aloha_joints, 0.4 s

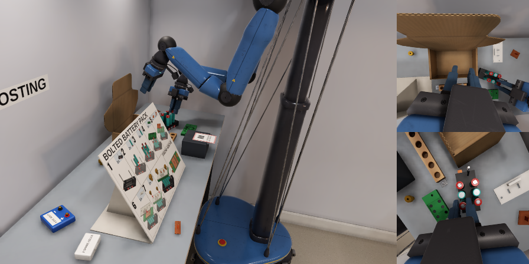R joints -12 -1 97 18 -84 -58, 451 -69 92, 13 33 -93, 94 -35 1, 17. L joints -12 8 115 0 -98 0, 538 119 254, 42 -8 -90, -20 -98 0, 26. Torso joints 804. Base. Camera 119 1269 652, 13 -89 -44, -98 -19 10
[-0.212, 0.138, 2.013, -0.006, -1.710, 0.003, 0.28, -0.207, -0.019, 1.695, 0.306, -1.475, -1.009, 0.18, 0.804, 0.000, 0.000, 0.000]

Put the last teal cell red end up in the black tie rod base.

[-0.212, 0.138, 2.013, -0.006, -1.710, 0.003, 0.28, -0.209, -0.020, 1.666, 0.305, -1.440, -1.018, 0.13, 0.804, 0.000, 0.000, 0.000]
